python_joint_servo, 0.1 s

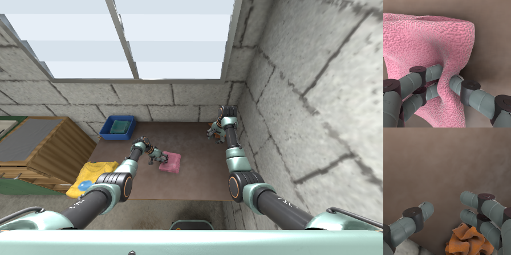R joints 30 -9 74 0 -101 -40, 578 -135 207, 4 14 -99, 71 69 12, 30, tips 0 -24 145, 12 23 146, -12 23 146. L joints 29 5 37 31 -73 -110, 524 194 22, -4 -42 -91, 10 90 -42, 5, tips 0 10 142, 12 -12 145, -12 -12 145. Torso joints 941. Base. Head 0 50. Camera 131 1 858, 64 0 -77, 0 -100 0
right.servo_j([0.521, -0.160, 1.296, -0.004, -1.770, -0.703])
right.gripper.move(0.030)
right.move_thumb(0.000, -0.024, 0.145)
right.move_index(0.012, 0.023, 0.146)
right.move_middle(-0.012, 0.023, 0.146)
left.servo_j([0.513, 0.091, 0.653, 0.533, -1.275, -1.912])
left.gripper.move(0.005)
left.move_thumb(0.000, 0.010, 0.142)
left.move_index(0.012, -0.012, 0.145)
left.move_middle(-0.012, -0.012, 0.145)
torso.move(0.941)
base.move(0.000, 0.000, 0.000)
head.move(0.001, 0.874)

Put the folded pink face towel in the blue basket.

right.servo_j([0.520, -0.160, 1.299, -0.004, -1.772, -0.703])
left.servo_j([0.463, 0.078, 0.797, 0.481, -1.346, -1.844])
left.gripper.move(0.000)
left.move_thumb(0.000, -0.014, 0.128)
left.move_index(0.012, 0.009, 0.135)
left.move_middle(-0.012, 0.009, 0.135)
head.move(0.001, 0.872)
